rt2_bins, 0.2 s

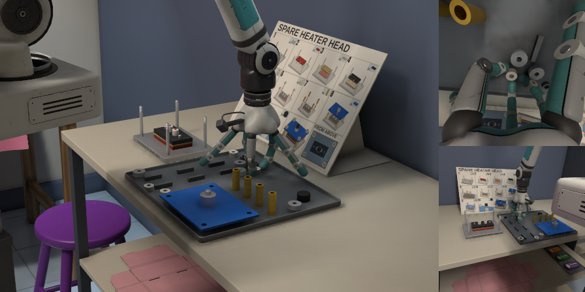R 588 -59 20, 0 0 -100, 84 54 0, 28, tips 0 -22 147, 111 -36 131, 13 18 147, -13 17 146, -113 -37 129. Base. Camera -484 -1125 645, 63 69 -36, 74 -67 1

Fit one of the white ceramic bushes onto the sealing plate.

0 128 128 128 128 128 128 211 128 129 128 128 128 128 128 128 128 128 128 128 128 128 128 128 128 128
